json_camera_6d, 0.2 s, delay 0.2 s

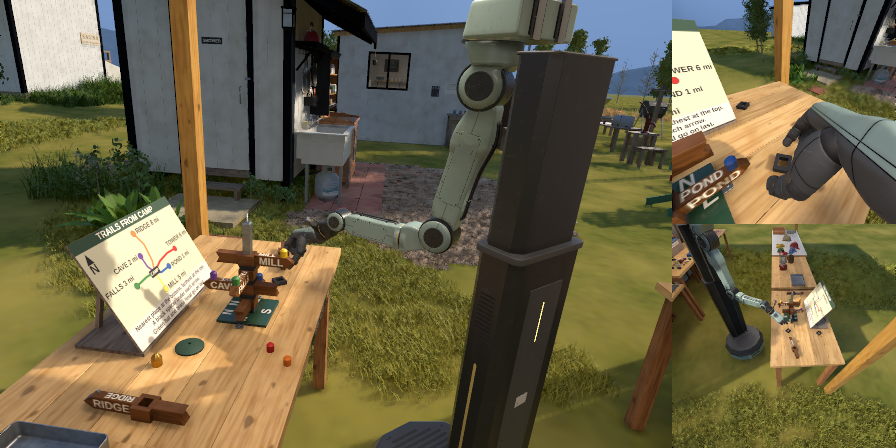R -175 128 1508, -54 83 8, -40 -35 85, 37, tips 19 17 148, 19 94 150, 8 52 89, -13 48 80. Base. Camera 740, 5 -94 -33
{"arm": {"position": [-0.175, 0.128, 1.508], "rotation": [-0.736, -0.428, -0.525, -0.402, -0.347, 0.847], "gripper": 0.037, "thumb": [0.019, 0.017, 0.148], "index": [0.019, 0.094, 0.150], "middle": [0.008, 0.052, 0.089], "ring": [-0.013, 0.048, 0.080]}, "base": [0.000, 0.000, 0.000]}

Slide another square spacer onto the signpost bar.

{"arm": {"position": [-0.166, 0.148, 1.545], "rotation": [-0.675, -0.434, -0.597, -0.489, -0.343, 0.802], "gripper": 0.036, "thumb": [0.019, 0.017, 0.148], "index": [0.019, 0.094, 0.150], "middle": [0.008, 0.052, 0.089], "ring": [-0.013, 0.048, 0.080]}, "base": [0.000, 0.000, 0.000]}
